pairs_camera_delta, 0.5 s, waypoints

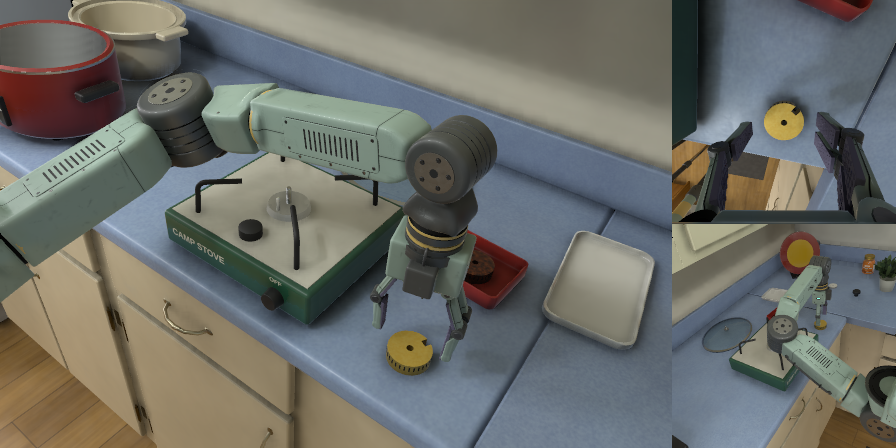R 97 129 687, -6 78 62, 92 28 -28, 78. Base. Camera 575, 6 -78 -62

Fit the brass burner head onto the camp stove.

position x=-2 y=+24 z=+18 rotation rx=-0.1 ry=+0.0 rz=+0.0 | base forward=+0 left=+0 turn_left=+0.0
